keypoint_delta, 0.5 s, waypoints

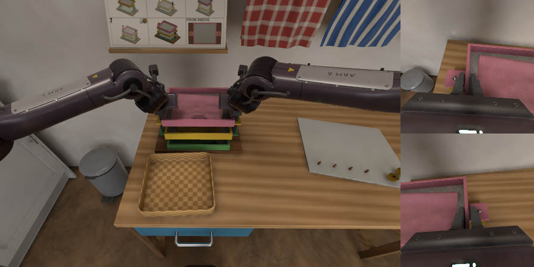R 116 410 530, 1 67 74, 100 0 -1, 15. L -128 409 532, 0 67 75, 100 0 0, 15. Base. Head 0 47. Camera 594, 0 73 68, 100 0 0

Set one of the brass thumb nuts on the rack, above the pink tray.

R500481487 L500481487 B500500500
